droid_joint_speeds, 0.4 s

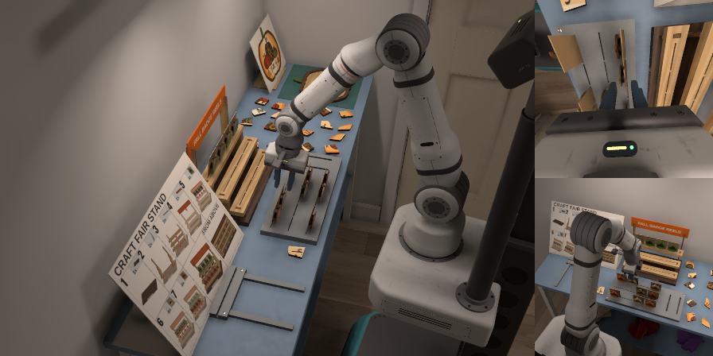R joints 1 16 127 0 32 -99, 478 -11 886, 8 0 -100, 99 13 8, 26. Torso joints 440. Camera 1 1181 2010, 31 -69 -65, -92 -40 -1

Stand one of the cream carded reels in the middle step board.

[0.00, 0.06, 0.01, 0.00, -0.07, 0.00, 0.77, 0.000]
